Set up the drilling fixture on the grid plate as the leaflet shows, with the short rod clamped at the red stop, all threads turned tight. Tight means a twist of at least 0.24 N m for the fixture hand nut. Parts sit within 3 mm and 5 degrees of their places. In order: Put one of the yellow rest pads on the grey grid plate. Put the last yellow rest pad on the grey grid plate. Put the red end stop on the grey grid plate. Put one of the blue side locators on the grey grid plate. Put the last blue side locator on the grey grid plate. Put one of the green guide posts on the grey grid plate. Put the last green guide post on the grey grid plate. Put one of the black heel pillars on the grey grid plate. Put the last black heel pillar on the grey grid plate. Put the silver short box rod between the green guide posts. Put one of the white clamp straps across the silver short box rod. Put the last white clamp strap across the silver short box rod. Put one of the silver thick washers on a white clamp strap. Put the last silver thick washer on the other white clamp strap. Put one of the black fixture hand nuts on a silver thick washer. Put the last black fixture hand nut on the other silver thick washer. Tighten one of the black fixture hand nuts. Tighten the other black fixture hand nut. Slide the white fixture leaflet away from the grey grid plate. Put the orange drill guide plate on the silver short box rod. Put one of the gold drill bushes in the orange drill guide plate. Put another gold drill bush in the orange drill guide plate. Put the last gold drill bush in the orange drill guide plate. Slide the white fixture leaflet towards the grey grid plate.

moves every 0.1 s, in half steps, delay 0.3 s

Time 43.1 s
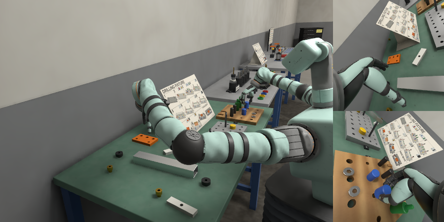C521 R623624617500600500401501488022t513521604i521554606m505555605e684594562 L477598472500600500520500402080t513510603i518411604m503410605e514577388

R461492401497504501500
R460502400497504501500e523496494
R459508402
R460510400497502501500
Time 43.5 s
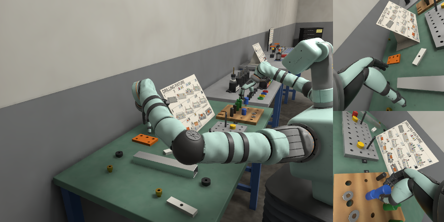C521 R617614602501600501400501491022t513521604i521554606m505555605e692591560 L477598472500600500520500402080t513510603i518411604m503410605e514577388

R460510400497504501500
R460508400499504502500
R460508400499504502500
R459510402
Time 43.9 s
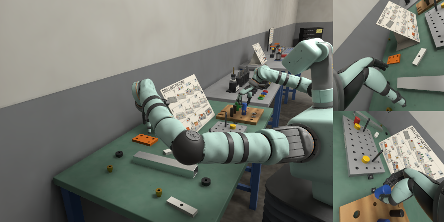C521 R607617580501600501400501494022t513521604i521554606m505555605e696590559 L477598472500600500520500402080t513510603i518411604m503410605e513577388

R459512402499504502500
R461512405
R464514414497504501500
R473518434
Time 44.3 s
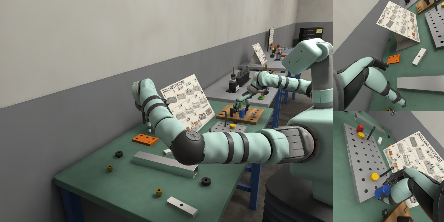C521 R598619559501600501400501497022t513521604i521554606m505555605e692591560 L477598472500600500520500402080t513510603i518411604m503410605e513577388

R485520456
R496512478
R501502494500500500500
hold
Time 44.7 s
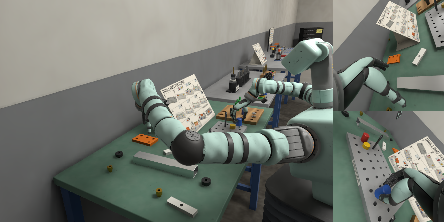C521 R590623542501600500400501500022t513521604i521554606m505555605e683593562 L477598472500600500520500402080t513510603i518411604m503410605e513577388

hold
hold
Rt503514497i498492498
R504496500
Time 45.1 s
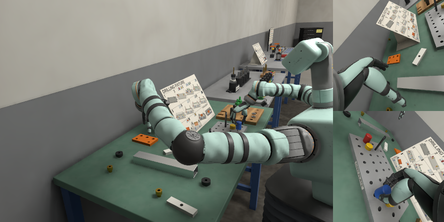C521 R589626538501600500400501500022t513521604i521554606m505555605e681595562 L477598472500600500520500402080t513510603i518411604m503410605e513577388

hold
R504494500
hold
R503496499
Rt500513496i499491497
